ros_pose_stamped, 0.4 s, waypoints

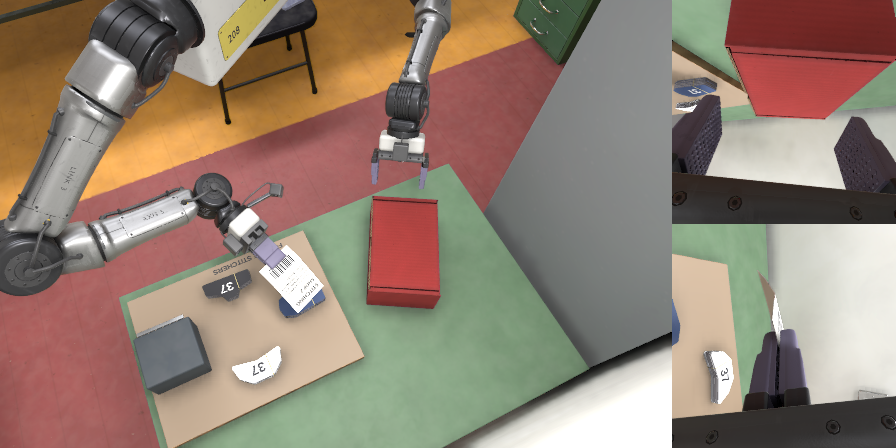R 306 -331 224, 92 -21 -33, 32 -6 94, 0. L 433 -16 171, 25 -54 -80, 95 32 8, 94. Base. Camera 591 -613 1108, -22 41 -89, 88 47 0
right_pose: {position: {x: 0.3065, y: -0.3315, z: 0.2243}, orientation: {x: 0.635, y: 0.510, z: 0.358, w: 0.456}}
right_gripper: {position: 0.0003}
left_pose: {position: {x: 0.4329, y: -0.0161, z: 0.1709}, orientation: {x: 0.564, y: 0.764, z: -0.152, w: 0.273}}
left_gripper: {position: 0.0939}
base: {forward: 0.0000, left: 0.0000, turn_left: 0.000}

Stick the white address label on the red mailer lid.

right_pose: {position: {x: 0.4011, y: -0.2134, z: 0.2335}, orientation: {x: 0.548, y: 0.645, z: 0.405, w: 0.346}}
left_pose: {position: {x: 0.4329, y: -0.0160, z: 0.1708}, orientation: {x: 0.564, y: 0.764, z: -0.152, w: 0.273}}
left_gripper: {position: 0.0940}
base: {forward: -0.0001, left: -0.0001, turn_left: 0.000}
